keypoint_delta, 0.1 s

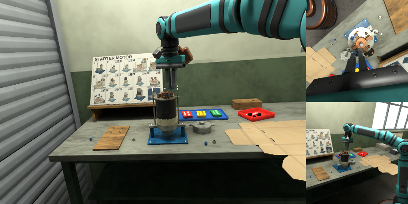R 67 151 751, 0 100 0, -90 0 44, 10. Camera 385, -2 28 96, 100 8 0

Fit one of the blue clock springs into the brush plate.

R500502500491501504509501495
